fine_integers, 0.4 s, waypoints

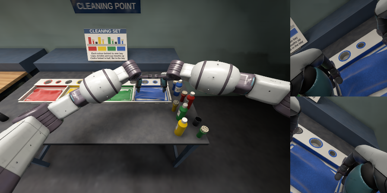R 793 -138 120, 1 0 -100, 100 0 1, 30, tips 21 32 153, 30 83 155, 6 83 155. L 789 48 120, 0 0 -100, -100 0 0, 29, tips 21 -33 153, 30 -83 154, 5 -83 155. Base. Head 0 46. Camera 202 0 633, 70 0 -72, 0 -100 0
79261,-13785,12049,22162,22184,119,3033,2084,3235,15336,2977,8344,15483,588,8273,15498,78903,4750,11990,22173,-22199,29,2908,2083,-3332,15298,2992,-8280,15444,533,-8281,15455,0,0,0,-8,7986

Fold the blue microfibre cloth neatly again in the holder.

79293,-13689,10349,22116,22132,223,2892,2183,3336,15336,2977,8244,15483,593,8193,15492,79511,4772,10283,22313,-22145,127,3104,2183,-3232,15298,2993,-8380,15444,533,-8380,15455,0,10,0,9,7986
